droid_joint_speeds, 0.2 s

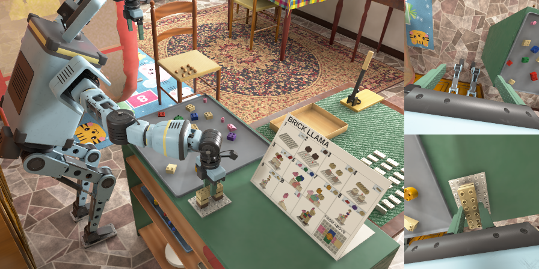R joints 67 93 -37 48 94 -90 -45, 298 -819 71, 0 0 -100, 1 -100 0, 30. L joints 156 14 -87 89 123 -101 79, 432 17 317, 0 0 -100, 0 -100 0, 110. Torso joints 332. Base. Camera -220 -1573 1036, 43 66 -62, 84 -54 0

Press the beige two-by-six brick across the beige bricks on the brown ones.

[-0.02, 0.00, -0.04, 0.00, 0.04, 0.05, 0.00, 1.00, 0.00, 0.00, 0.00, 0.00, 0.00, 0.00, 0.00, 0.00, 0.000, 0.000, 0.000, 0.00]
